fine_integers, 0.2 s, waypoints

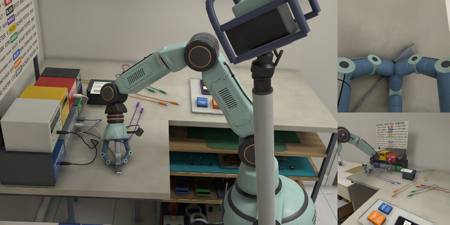R 409 164 854, -26 46 -85, 55 79 26, 2, tips 0 -7 132, 8 5 130, -7 7 133. Base. Camera -29 1102 1683, 24 -83 -51, -95 -31 6
40861,16391,85417,-7181,-26014,-5445,151,0,-712,13210,756,458,12994,-718,738,13267,0,0,0

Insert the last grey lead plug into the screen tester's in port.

40758,16409,86520,-7181,-25973,-5493,0,0,-213,12910,456,258,12794,-118,138,12767,6,-8,-1
